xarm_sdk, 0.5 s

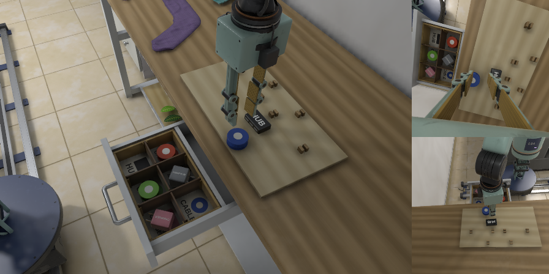R 820 -423 201, -2 0 -100, 99 11 -2, 47. Base. Camera 495 -850 755, 30 55 -78, 88 -47 0
arm.set_servo_cartesian([820.0, -423.3, 200.8, -179.1, -0.2, 96.2])
arm.set_gripper_position(227)
base.move(0.0, 0.0, 0.0)

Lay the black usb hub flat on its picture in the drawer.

arm.set_servo_cartesian([876.1, -423.7, 189.8, -180.1, 0.0, 91.5])
base.move(0.1, -0.1, 0.0)
